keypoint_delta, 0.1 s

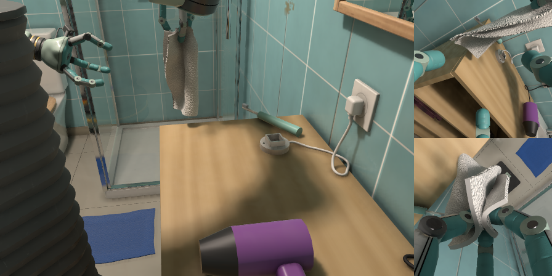R -75 214 879, 0 100 0, -36 0 93, 7, tips 0 -9 147, 9 6 147, -11 10 146. L -279 284 856, 94 33 8, 33 -95 2, 89, tips 0 53 147, 46 -26 147, -45 -27 147. Camera 1288, -1 51 86, 100 2 0

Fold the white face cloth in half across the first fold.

R499500503512501469486501533t500534474i463477461m535475464 L500500500502496500499504500t500500500i500500500m500500500
